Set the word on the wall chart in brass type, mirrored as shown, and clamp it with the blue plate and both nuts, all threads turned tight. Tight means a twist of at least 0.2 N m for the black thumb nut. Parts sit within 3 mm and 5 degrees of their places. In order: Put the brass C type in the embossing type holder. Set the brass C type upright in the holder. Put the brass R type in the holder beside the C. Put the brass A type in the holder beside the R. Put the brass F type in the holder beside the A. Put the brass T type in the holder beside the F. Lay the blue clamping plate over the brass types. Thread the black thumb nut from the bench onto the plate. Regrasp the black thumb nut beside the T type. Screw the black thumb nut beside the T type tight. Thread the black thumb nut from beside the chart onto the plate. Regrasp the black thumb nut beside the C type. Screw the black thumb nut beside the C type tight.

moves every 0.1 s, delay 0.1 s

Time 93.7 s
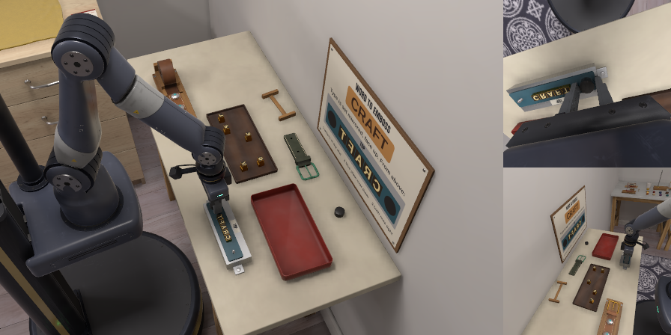C551 R475769434500600500452500588032e423644435

R500500500500445500500
R500500500500445500500
R500500500500445500500
R499500500500445500500
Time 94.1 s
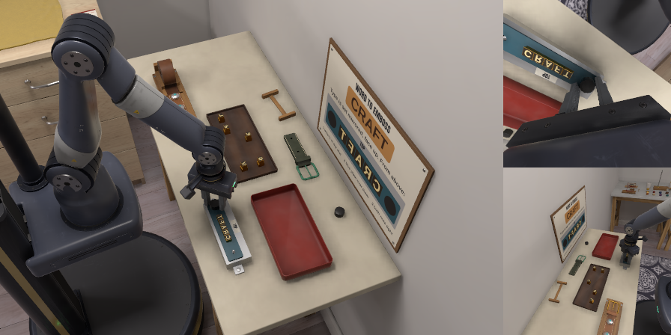C551 R475769434500600500403500525032e423644435

R499500500500445500500
R500499500500445500500
R500499499500445500500
R500500499500447500500
